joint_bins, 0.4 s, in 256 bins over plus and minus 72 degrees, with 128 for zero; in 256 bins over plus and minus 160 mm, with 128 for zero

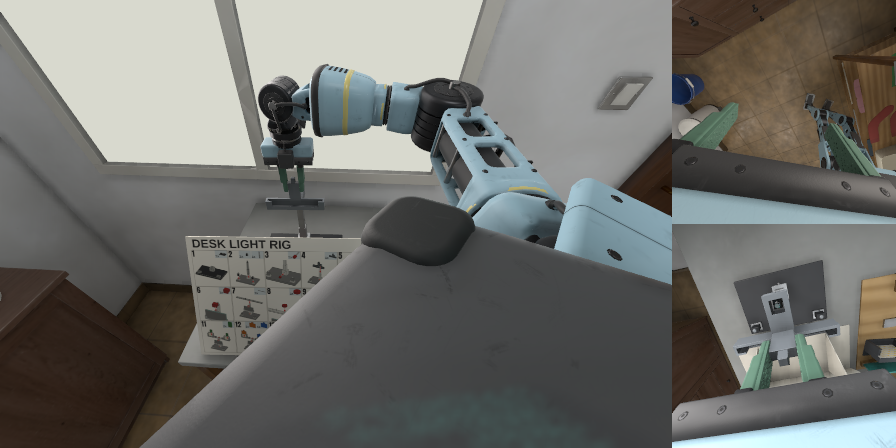R joints 111 55 -100 87 -84 90 80, 502 -381 1088, 1 -1 -100, -76 -65 0, 29. L joints 7 116 12 105 117 -92 18, 347 479 1215, 0 0 -100, 0 -100 0, 110. Torso joints 510. Base. Head -49 43. Camera 78 -62 1440, 48 -55 -68, -75 -66 0

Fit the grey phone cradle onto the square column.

126 128 128 128 127 126 128 0 128 128 128 128 128 128 128 255 128 128 128 128 128 128
